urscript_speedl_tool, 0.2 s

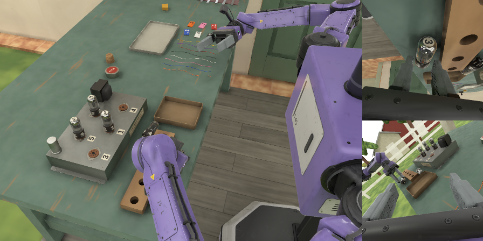R 101 573 919, -71 7 -70, -62 41 67, 94. L -15 658 495, 20 80 57, -83 -17 54, 35. Camera 697, 0 72 69, 100 0 0

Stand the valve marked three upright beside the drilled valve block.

speedl(in_tool([0.000, 0.000, 0.000, 0.00, 0.00, 0.00]), a=5) # right
rq_move(0) # right
speedl(in_tool([0.025, 0.000, 0.033, 0.00, 0.00, 0.00]), a=5) # left
rq_move(161) # left
